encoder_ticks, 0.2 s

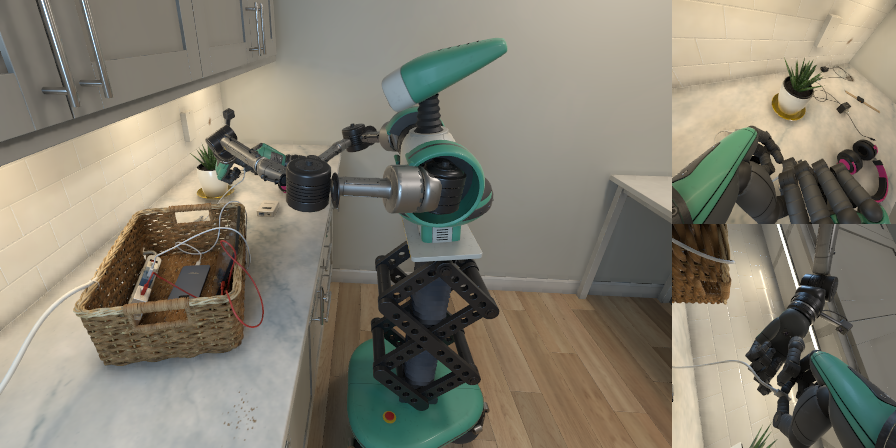R joints 76 53 -84 123 -29 -64 56, 590 -121 1096, 91 -29 -29, 41 59 70, 0, tips 17 35 106, 19 53 108, 6 45 63, -10 43 56, -22 42 51. L joints 100 15 -86 60 116 -60 43, 579 -105 1079, -48 -60 -64, -87 33 36, 11, tips 17 -29 106, 17 -65 108, 6 -43 74, -10 -40 66, -21 -39 59. Torso joints 257. Base. Camera 236 1007 1494, 4 -88 -47, -100 -5 1
2918,2647,1087,3450,1723,1317,2681,0,17,35,106,19,53,108,6,45,63,-10,43,56,-22,42,51,3182,2217,1074,2729,3367,1364,2537,11,17,-29,106,17,-65,108,6,-43,74,-10,-40,66,-21,-39,59,257,0,0,2048

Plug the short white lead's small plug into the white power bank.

2918,2647,1087,3450,1723,1317,2681,0,18,41,104,20,47,104,6,45,63,-10,43,56,-22,42,51,3181,2217,1073,2733,3365,1367,2540,11,17,-28,106,17,-65,108,6,-43,74,-10,-40,65,-21,-39,59,257,0,0,2048
